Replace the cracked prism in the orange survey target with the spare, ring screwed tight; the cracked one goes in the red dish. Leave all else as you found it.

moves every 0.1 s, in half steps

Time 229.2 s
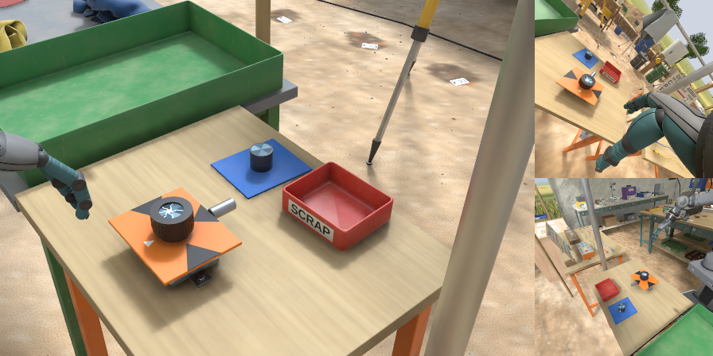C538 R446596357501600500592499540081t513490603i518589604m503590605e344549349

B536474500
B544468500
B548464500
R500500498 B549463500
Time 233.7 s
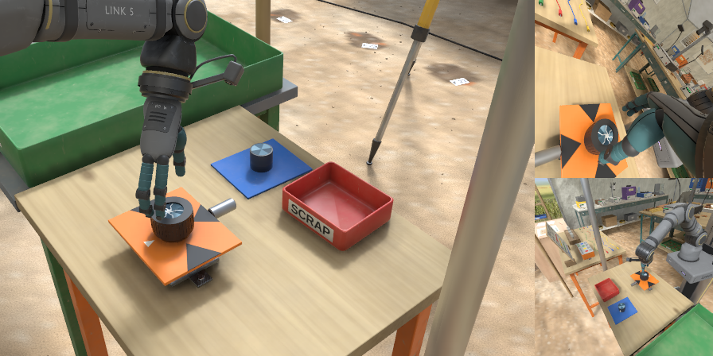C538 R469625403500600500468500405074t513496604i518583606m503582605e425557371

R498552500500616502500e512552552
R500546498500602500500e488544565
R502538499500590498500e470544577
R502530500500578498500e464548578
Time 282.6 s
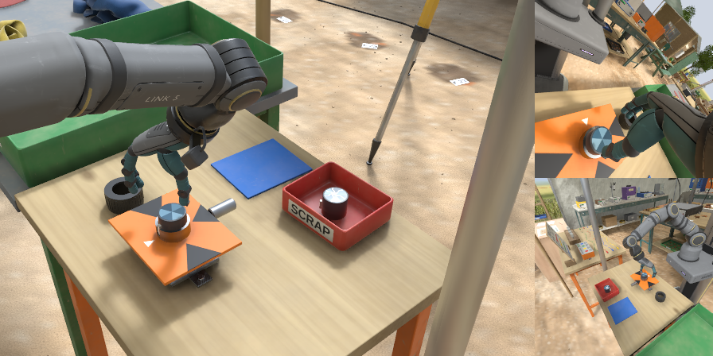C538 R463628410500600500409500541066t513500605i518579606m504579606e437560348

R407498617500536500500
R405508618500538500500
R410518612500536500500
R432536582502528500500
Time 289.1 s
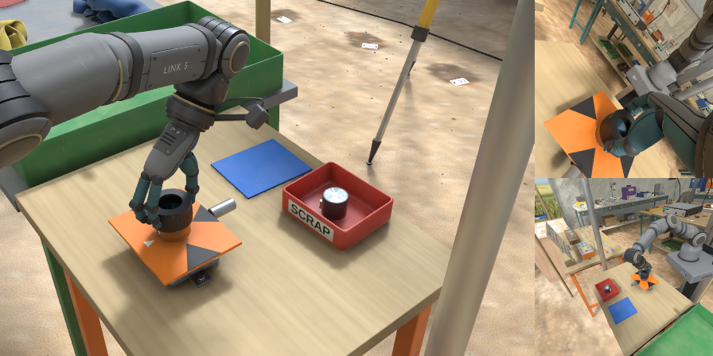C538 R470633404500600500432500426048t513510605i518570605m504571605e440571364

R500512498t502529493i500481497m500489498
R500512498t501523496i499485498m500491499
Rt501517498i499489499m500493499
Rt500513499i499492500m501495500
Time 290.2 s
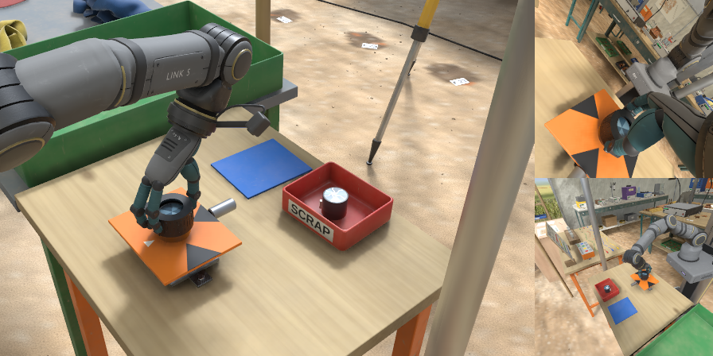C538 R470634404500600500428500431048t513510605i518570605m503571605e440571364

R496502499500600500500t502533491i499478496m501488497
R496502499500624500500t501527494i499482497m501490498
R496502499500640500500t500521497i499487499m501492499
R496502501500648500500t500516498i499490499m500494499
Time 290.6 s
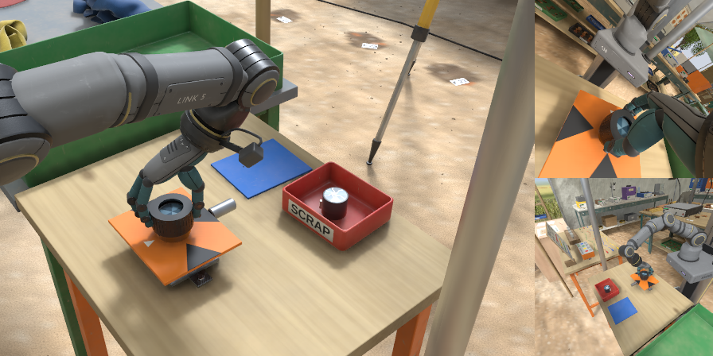C538 R469635403501600500401501487049t513509605i518570605m504571605e442570357

R498502501502650500500t500512499i499493500m500496500
R497500503502652500500t500509499i500495500m500497500
R499500504501652502500
R499500504501652502500t500516498i499491499m500495499
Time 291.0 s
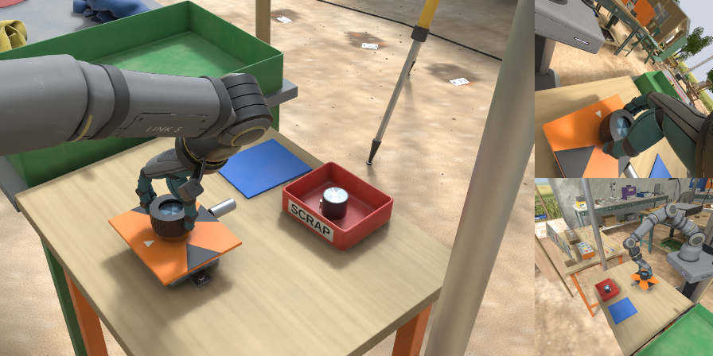C538 R469635404500600500422501562051t514507604i518570606m504571605e437560344

R499500504501652502500t500524496i499486498m500492499
R500500502500650500500t501532493i499481497m500490498
R501500502500650500500i499483498
R501500502500650500500t500529495i499485498m501492499
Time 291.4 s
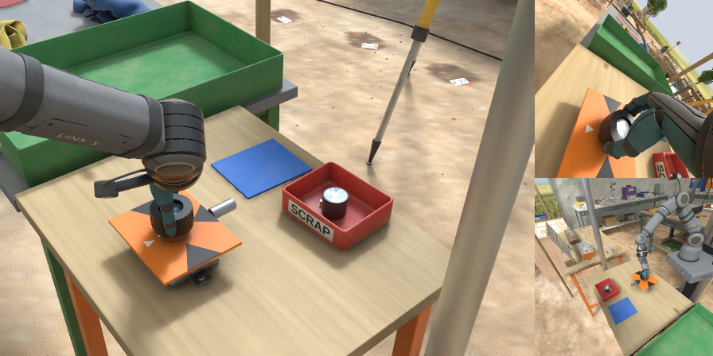C538 R468635404499600500491500600049t513508604i518568605m503569605e424548338

R504502501500650500500t500526495i499487498m501493499
R502504500498644500500t500522497i499490499m501495499
R504502499500618498500t501517498i499493499m500496499
R504500499500586498500t502513499i499494500m500496500
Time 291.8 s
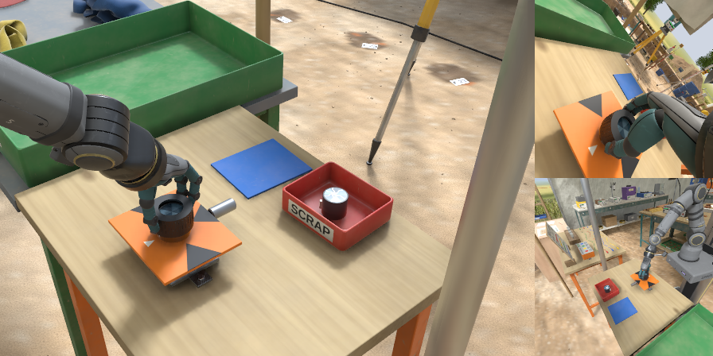C538 R468635405499600499560501580050t511509604i518570605m504571605e408539344

R504500499500562498500t502512499
R504500499500548498500t502514499i499491500m500494500
R502500500500544498500t501519498i499487499m500492499
R502502500500542500500t501525496i499483498m500490499
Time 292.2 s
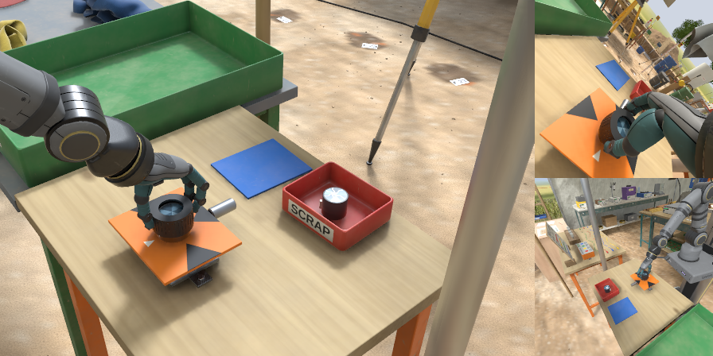C538 R468635405500600501580500561050t513509604i518570606m504571605e401538351

R502502500500544500500t501527494i499482497m500490498e469500542
R502502499498550500500
R504500499498556500500t502525495i499483497e470504546
R504500499496560499500t502523496i499485498
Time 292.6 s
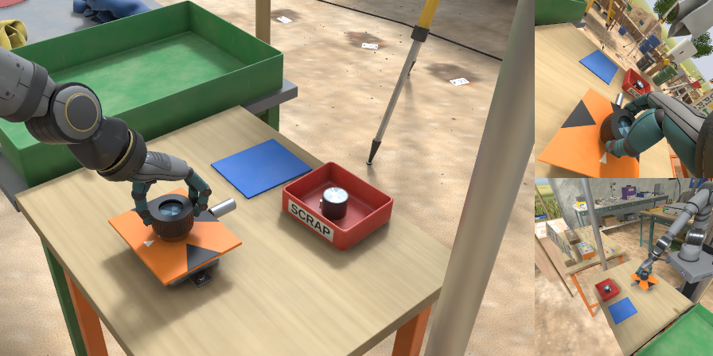C538 R468635405499600502593501537049t512510604i518571605m503572605e396538357

R507500498497562497500t502520497i499486499m501491499
R507500498497576497500t502516498i499489499m501493499
R507498498497602497500t502513499i499490500m500494500
R507498498496626499500t501511499i499491500
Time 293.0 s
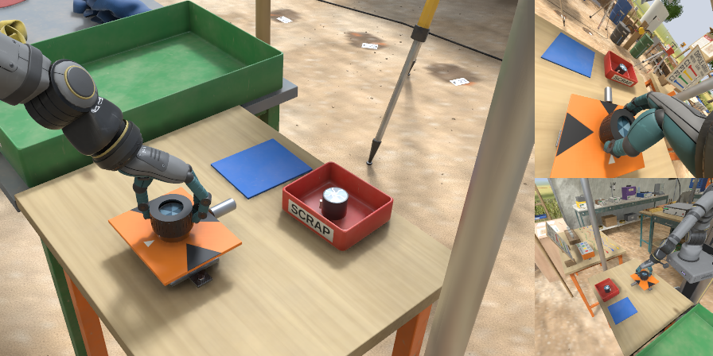C538 R469635405499600502600501495050t513509604i518570605m504572605e393539365

R505498497496640499500t501512499
R503500497496646499500t500519498i499489499m500494499
R500500498498648500500t501526496i499486498m500492499
R500500498500648500500t501531493i499482497m501491498
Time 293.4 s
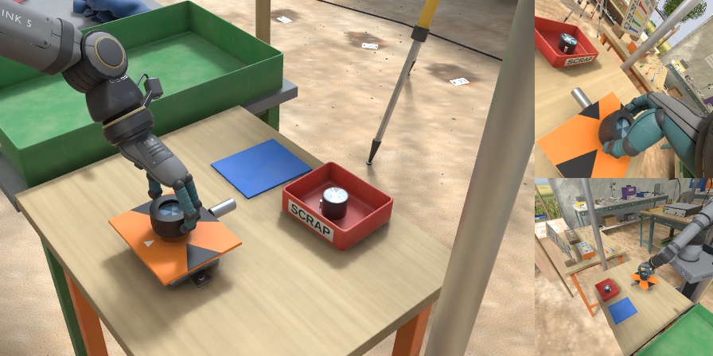C538 R470635405501600501567500426049t514508605i518569606m503570605e393548380

R500500498500648500500
R499500498500648502500t501528494i499484497
R499500498500648502500t501525496i499485498m500492499
R499500498500646502500t500521497i499487499m500493499
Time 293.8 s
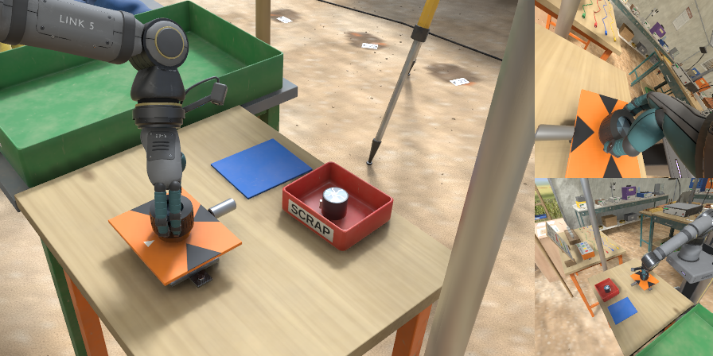C538 R470635404501600500493500400049t513509605i518570605m504571605e403561391

R499500498500646502500t500517498i499489499m500494499
R497500497500646502500t500514498i499491499m500495499
R497500497501648502500t499512499i499492499
R496500499501624502500t500506500i500496500m500497500
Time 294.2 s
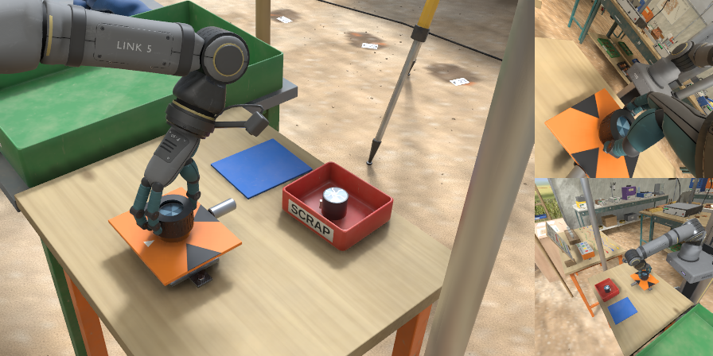C538 R469635404501600500425500434050t513508604i518570605m504571605e417570391

R498500500501584502500t500501500i500500501m500500501
Rt500499500i500501500m500501500
R500500500500516500500i500502500m500502500
Rt499499500i500502500m500502500
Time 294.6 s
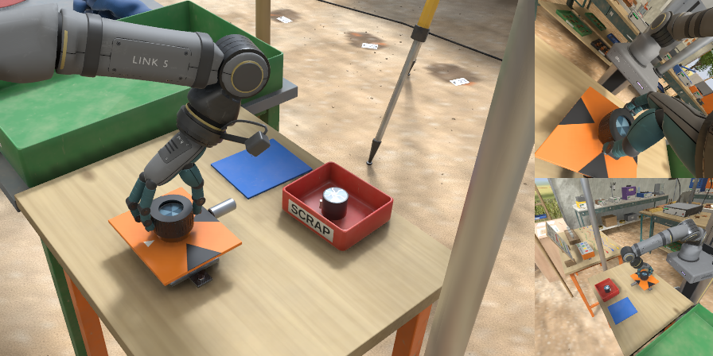C538 R469635404500600500410500457054t514506605i518573606m504573605e421571389

Rt500498500i500503500m500503500
Rt499492500i499507500m500506500
Rt499493500i499504500m500504500
Rt499496500
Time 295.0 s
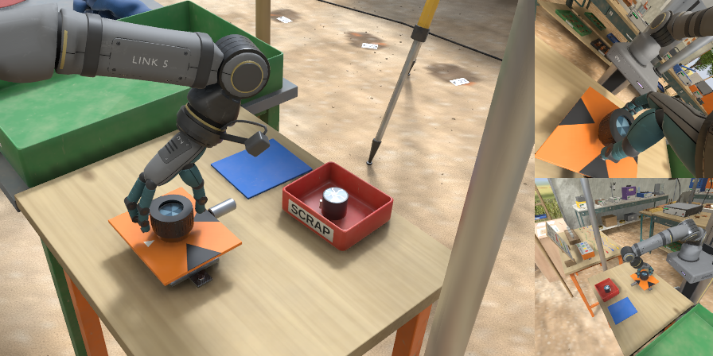C538 R469635404500600500410500457065t513500605i518578606m504578606e421571389

R500498498500484500500
R502498500500454500500t500501500
R502500500500418500500
R502500500500386500500
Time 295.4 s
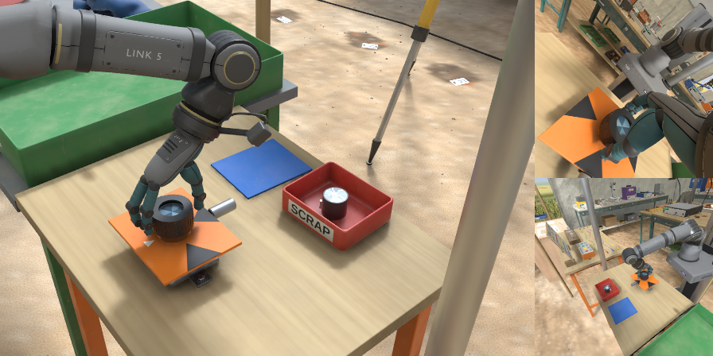C538 R469635404500600500424500435065t513500605i517578606m504578606e420571390

R502498500500366500500e424468524
R500498500500356500500
R501496502498352500500
R500498502498352500500
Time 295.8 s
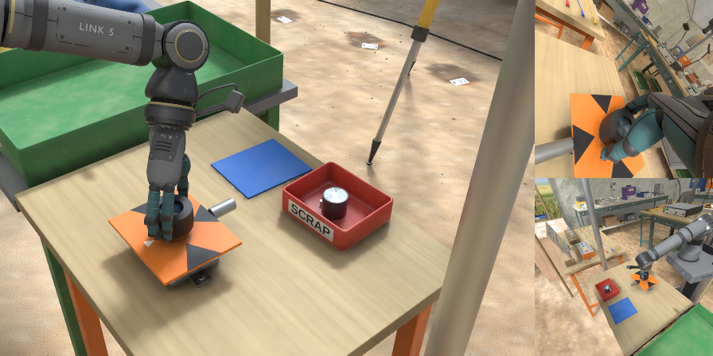C538 R470635404500600501488501401065t513501605i517578606m504578606e407565393

R500498502498350500500
R500500502498350500500
R498500501498350500500
R498500501498350500500
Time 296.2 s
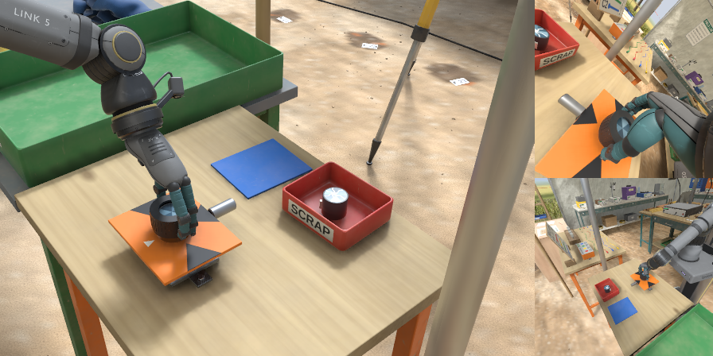C538 R470635404500600500563500422065t513501605i517578606m504578606e395552386

R496500501500350500500
R496500501500350500500
R496502501500358502500
R494502500500370502500
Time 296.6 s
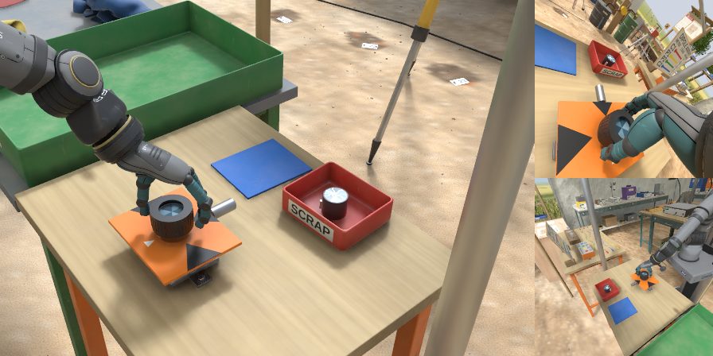C538 R469635405500600499599500490065t513501605i517578606m504578606e391542370

R496502501501382502500
R498500501502404500500
R500498500502426499500
R502496499502444499500
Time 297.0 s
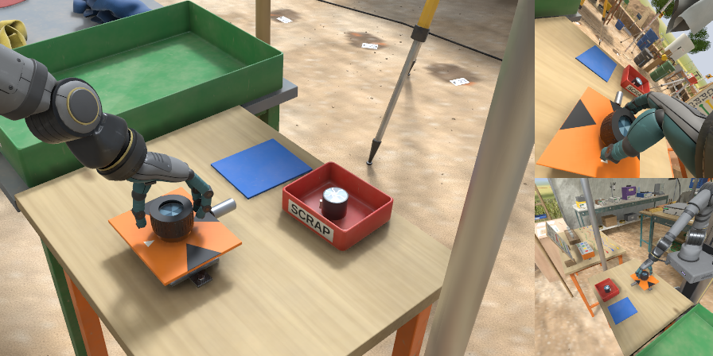C538 R468636405499600500592501540065t513501605i517578606m504578606e396538359

R502496499500452498500
R503498497500456498500
R502498499500456498500
R500498498500456500500e531502460
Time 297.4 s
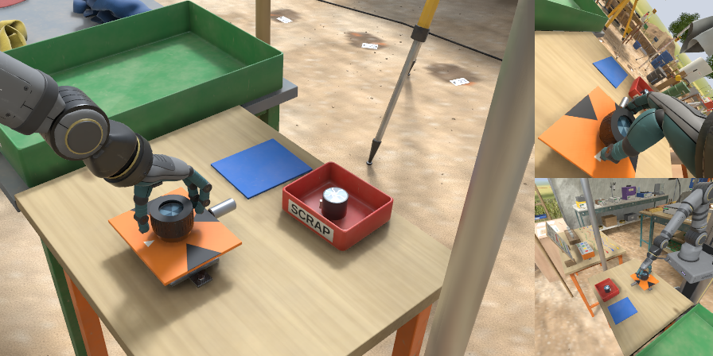C538 R468636404500600499580500561065t513501605i517578606m504578606e401538352

R500498498500448500500
R500498500502434500500
R502496500502422500500e557516446
R504494501504408501500
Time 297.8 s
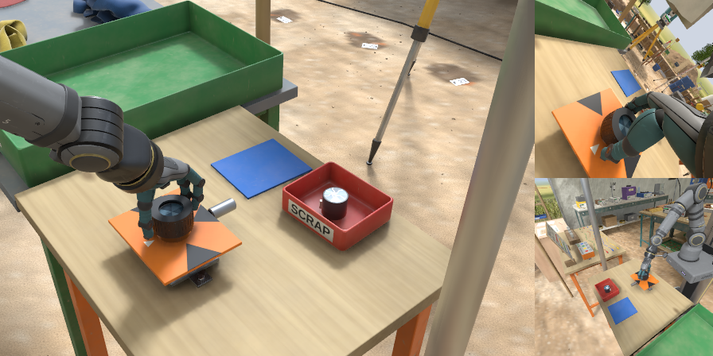C538 R468636404499600499555502584065t513501605i517578606m504578606e407539345

R502494500504388499500
R502496499504370501500
R503498497502358499500
R503500495502354500500
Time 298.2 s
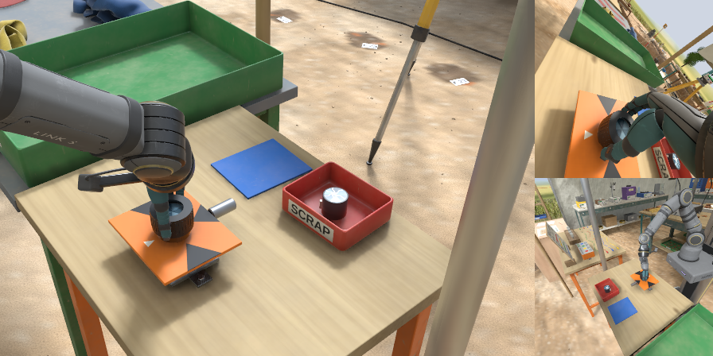C538 R468635405500600500490500599065t513501605i517578606m504578606e420545338

R501502494500352500500
R502502492500352500500
R504502493498352500500
R503502495498352500500
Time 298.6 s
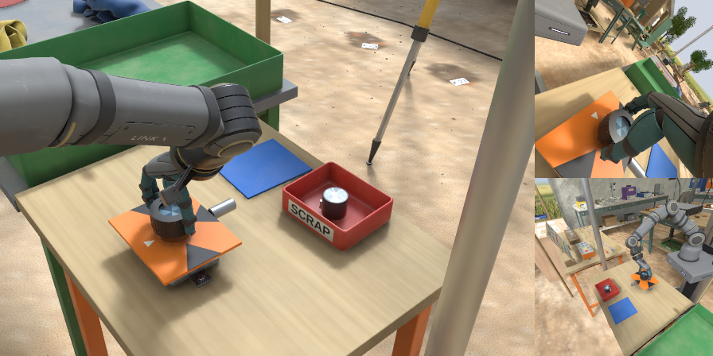C538 R469635404501600501422500562065t513501605i517578606m504578606e435558340

R503500497498352501500
R502500499498352501500
R502500499498352501500
R502498500498352500500
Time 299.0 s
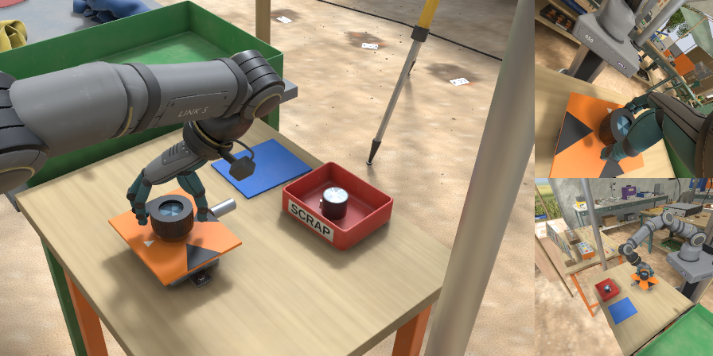C538 R469635404500600501401500487065t513501605i517578606m504578606e442570353

R502498500498352500500
R500496502498368500500t500504500i500498500m500496500
R500496502498408500500t500509500i500492500m500490500
Rt500502500i501500500m500499500
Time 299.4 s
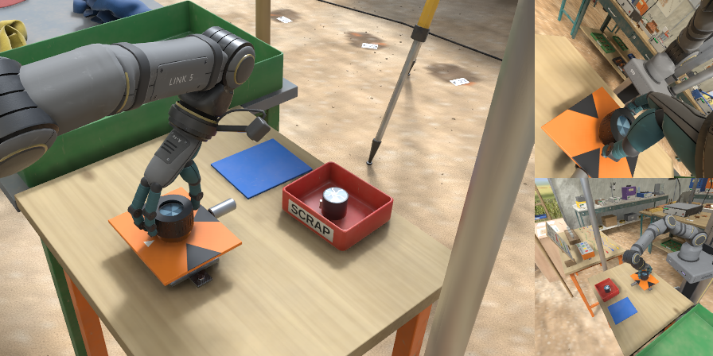C538 R469635404500600500429500430055t513505605i517574606m504573606e441572363

R500498500500480500500t501514500i500492500m500496499
Rt502527496i500484499m500492498
Rt503540489i499474495m500486497
Ri499476496
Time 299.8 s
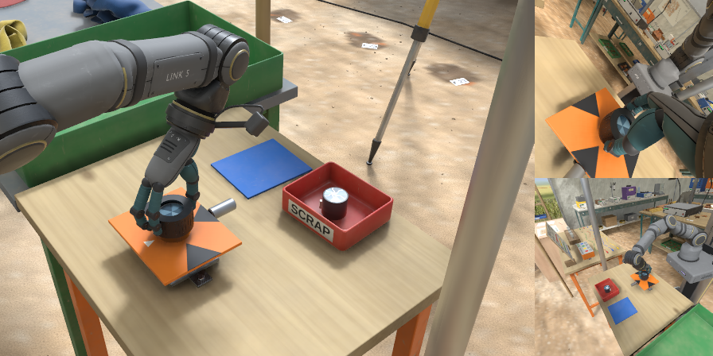C538 R470635404500600500432500426049t513510605i518571606m503572605e441572363

Rt503538487i499474494m500484497
Rt502536489i499476495m500485497
R499498498500512500500t501530493i499480497m501488499
R499498498500540500500t500523496i499486498m501491499
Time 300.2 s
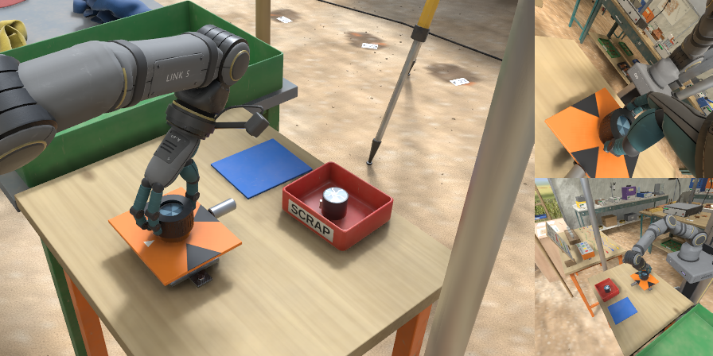C538 R469635404500600500431500428049t513509605i518570606m503571605e441572363

R499498498500574500500t500516497i499491499m501494499
R499498498500608500500t500511499i500494500m500495500
R499498498500630500500t500508500i500496500m500496500
R498498500500642500500t500508500
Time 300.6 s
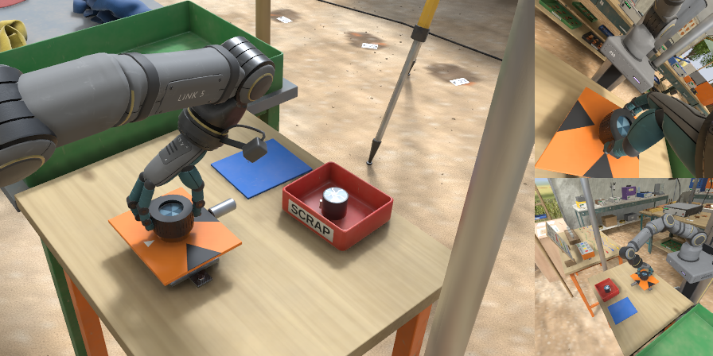C538 R469635404501600500403501475051t513508605i518571606m504571605e442572358

R498498500500646502500t500514499i499493500m500495500
R498498500500648502500t501523497i499488499m500492499
R498498501501650502500t502535491i499479497m500488498
R498498501502650500500t503540488i499476495m500486497
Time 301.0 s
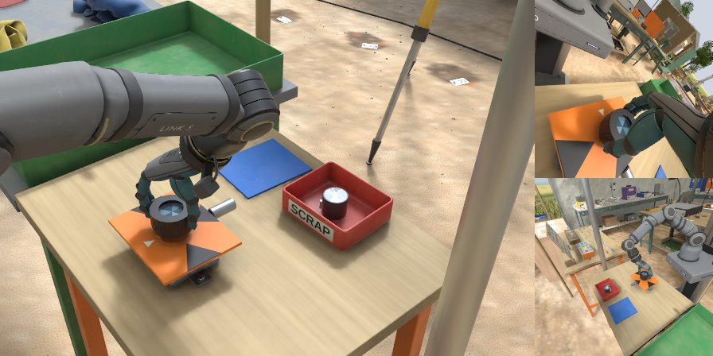C538 R469635404500600500414500551049t513509605i518570606m503571605e439563345

R498498501502650500500t503539488m500485497
R497498503500650500500t503536490i499479496m501487497
R499498504500650500500t502531492i499482497m501489497
R499498504500648500500t501524496i499488499m501492499
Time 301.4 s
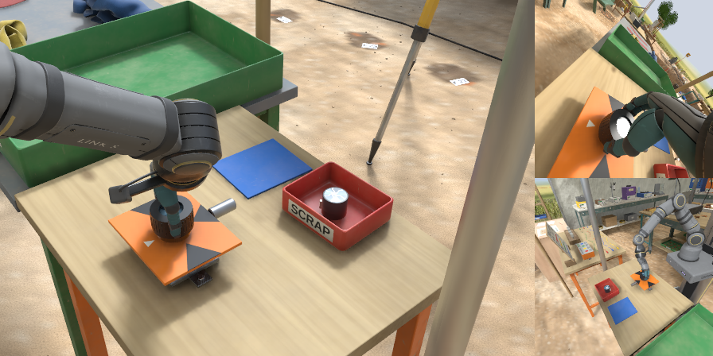C538 R468635404500600500477500597049t513508605i519569605m504570605e427550337

R501498502500648500500t501518497i499493499m500495499
R502500500500648500500t501513499i499496500m500497500
R502500500500638500500t501510500i499498500
R502498500500608498500t501508500i499498500m500497500
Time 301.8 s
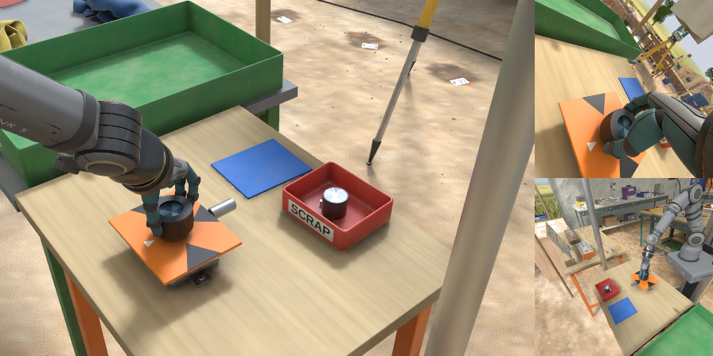C538 R468636404499600499552502586051t512508605i518571606m503572605e412540342

R502498500501576496500t502512499i499495499m500495499
R502498500500554498500t502520497i499488499m500492499
R502498500500546498500t503532492i499480497m500487497
R501498502500542500500t503538489i499476496m501485497
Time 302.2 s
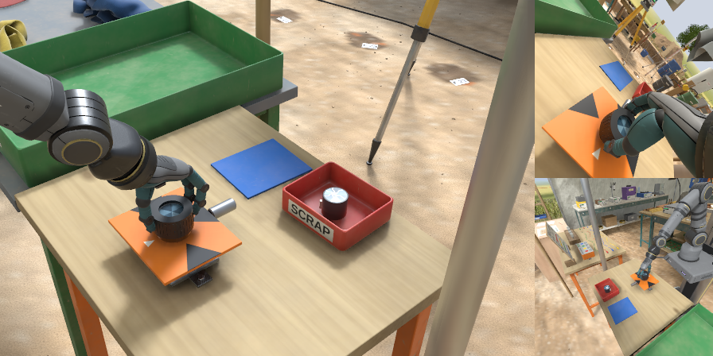C538 R468636404500600499576501565049t513510605i518571605m503571605e403538350

R501498502502542500500t502535490i499478496m501486497
R502498500502544500500t502531493i499480497m501487498e468500539
R502498500500550500500t502526494i499483498m501489498
R504498501500554498500t502519497i499488499m501491499e466504547
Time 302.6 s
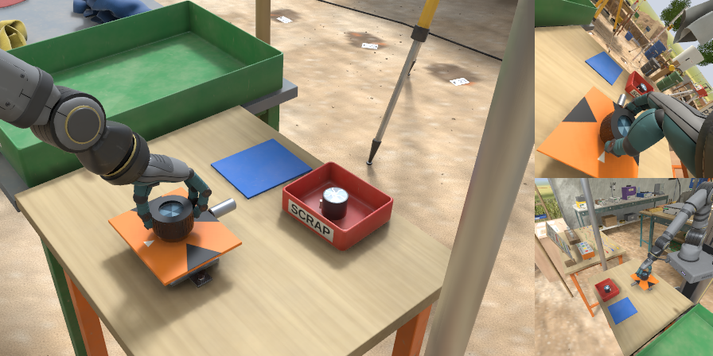C538 R468636405499600500589501545049t512510605i518571605m503572605e398538356

R504498501499558498500t501514498i499491499m501493499
R504496501499560498500t501510499i500493500m500494500
R504496501499572498500t501507500i500495500m500495500
R504496499499596498500t501508499m500494499
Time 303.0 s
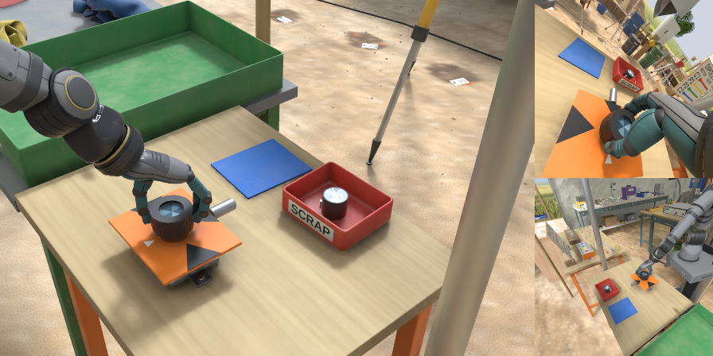C538 R469636405499600500599501513051t512508605i518571605m503572606e393539363

R504498499499622498500t502515499i499491500m501492499
R504498499499638498500t502525496i499485499m501490498
R504498499500646498500t503536490i499479496m500486497
R502498499500648500500t503537490m500487497
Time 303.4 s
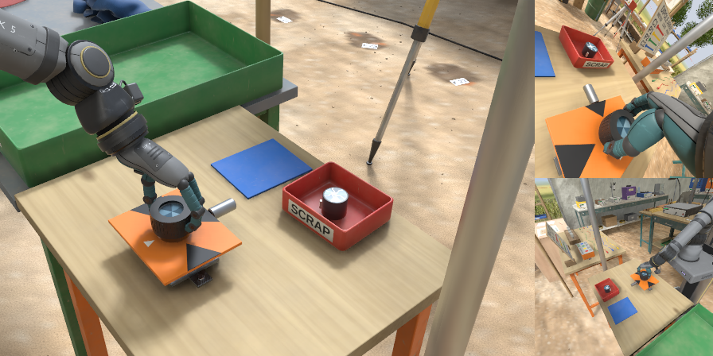C538 R469636405500600500583500444049t513508605i518569605m503570605e391545378

R500498498500650500500t503535491i499481496m500488497
R500498498500650500500t503531494i499484498m501489498
R500498498500648500500t502525495i499487498m501491498
R499498498501648502500t502518498i499491500m501493499
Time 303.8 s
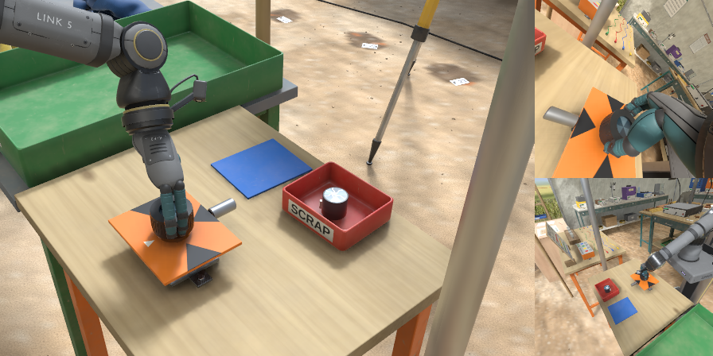C538 R470636404501600500518500402049t512509605i518570605m503571605e398558391

R499498498501648502500t502513499i499494500m501494499
R499498498501650502500t502510499i499495500m500495499
R499498496501650502500
R499500498501648502500t500515498i499491499m500493499e582548483
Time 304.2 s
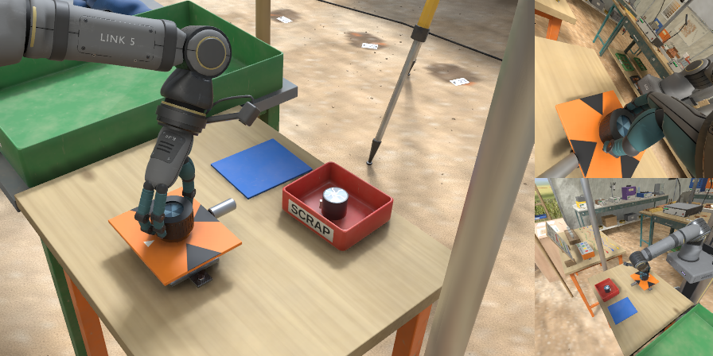C538 R469636404501600500442501419051t514509605i517571606m503572605e412569393

R499498498501632502500t500510499i500493499m500495499
R500498498500592502500t499502500i500499500m500499500
Rt499499500i500501500m500501500
Rt500498500i500502500m500502500
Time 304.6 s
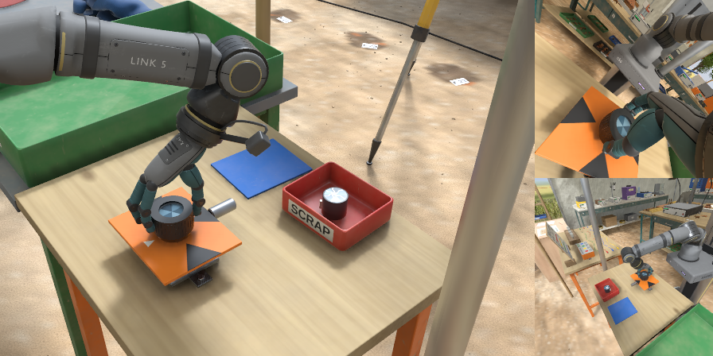C538 R469636404500600499411500455053t514507605i518572605m503573605e420573391

Rt500498500i500502500m500502500
Rt500498500i500503500m500503500
Rt500493500i500506500m500505500
Rt499495500m500504500
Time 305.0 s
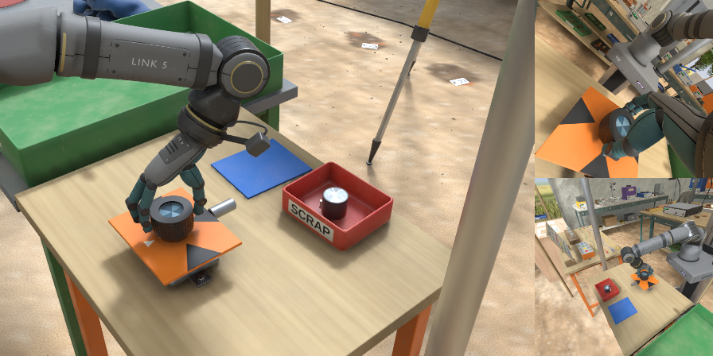C538 R469636404500600500410500457061t514503605i518577606m503577605e420573391

Ri500502500m500502500
R500498498500490500500
R500498498500460500500
R500498500500426500500
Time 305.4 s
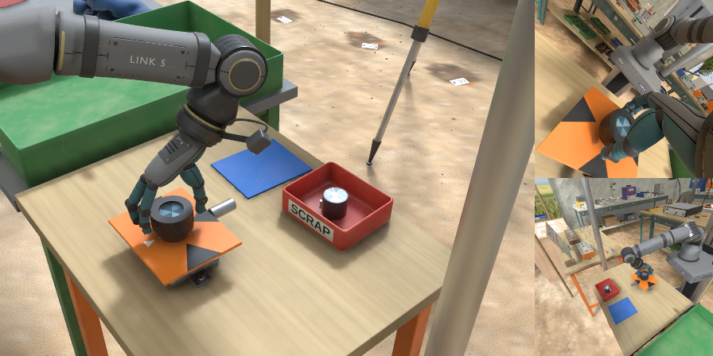C538 R469636404500600500415500448064t513501605i518578605m503578605e420573391

R500500500500392500500
R501498502500370500500
R502498500500358500500
R502498500500354500500
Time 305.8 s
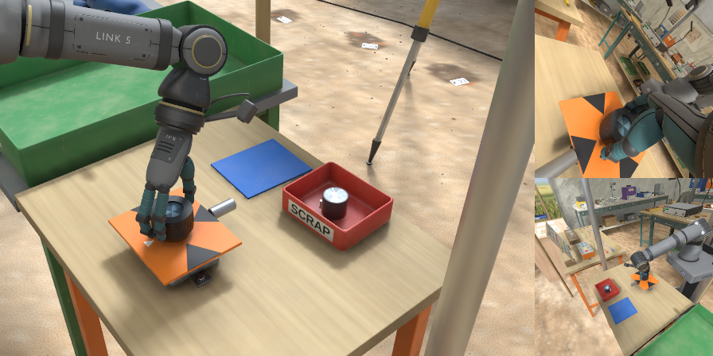C538 R470636404501600501465501406064t513501605i518578605m503578605e411569394

R500498500498352500500
R500498502498350500500
R500498502498350500500
R500498502498350500500
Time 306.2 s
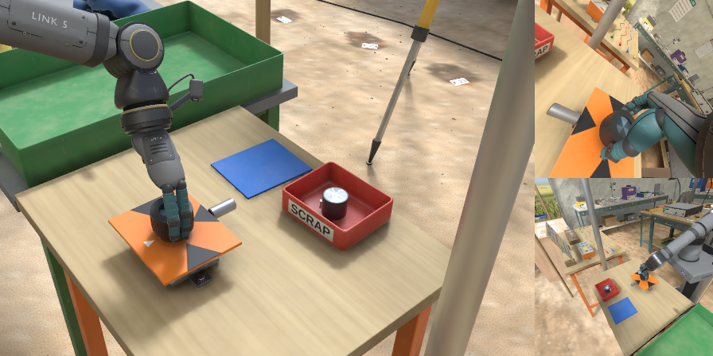C538 R470635405500600501543500409064t513501605i518578605m503578605e397558391

R498500501498350500500
R496500501498350500500
R496502501500350500500
R496502501500354502500
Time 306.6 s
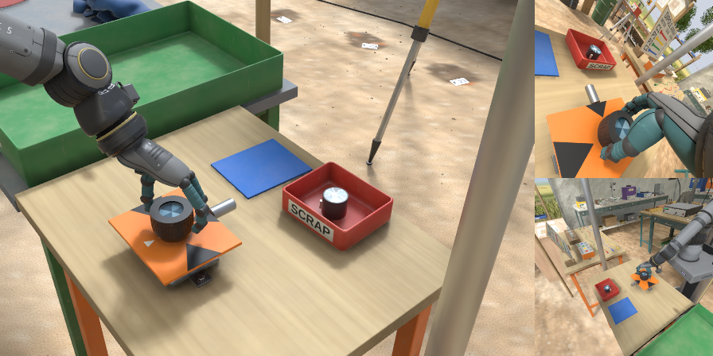C538 R470635404500600500595500468064t513501605i518578605m503578605e390545377

R494502500501366502500
R494502500501378502500
R496500501502398500500
R500498500502422499500
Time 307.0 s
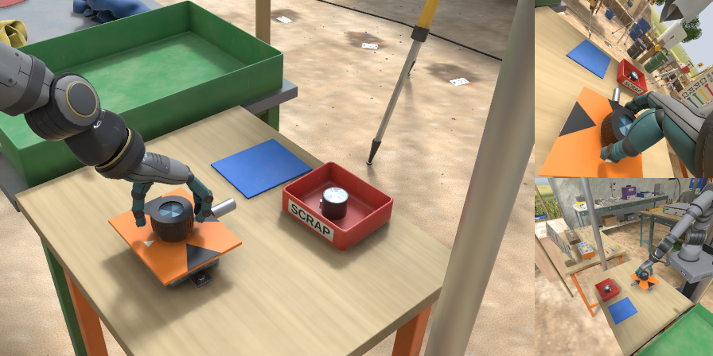C538 R468636405498600499595502531064t513501605i518578605m503578605e394539362

R502496499503442497500
R502496499500452498500
R502496499500458498500
R502498499500458500500e531500458
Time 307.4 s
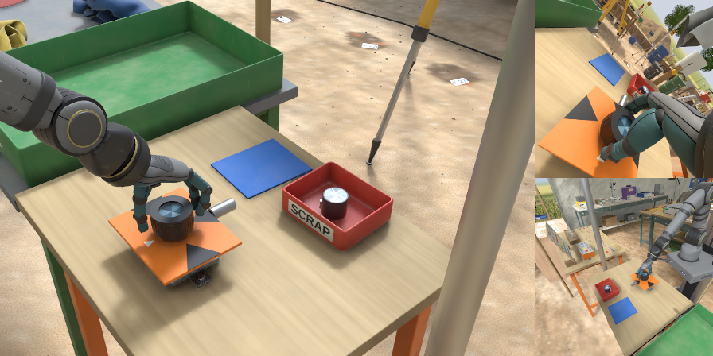C538 R468636405500600500584501555064t513501605i518578605m503578605e400538354

R502498499500458500500
R500498500500454500500
R500498500500440500500e543508453
R502496500502428500500
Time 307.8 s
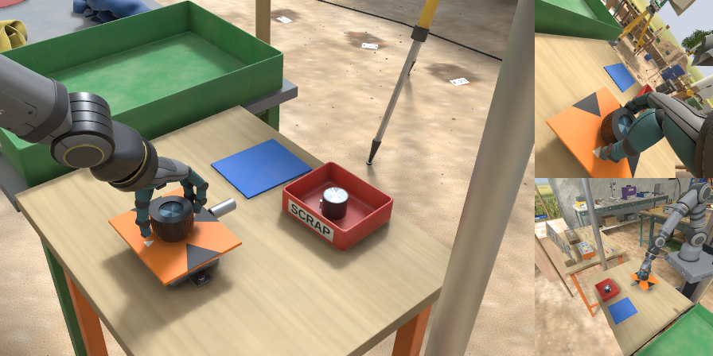C538 R468636404499600498567502574064t513501605i518578605m503578605e405538348

R504494501504416501500
R502494500504396501500
R502496499504378499500
R503498497502362499500
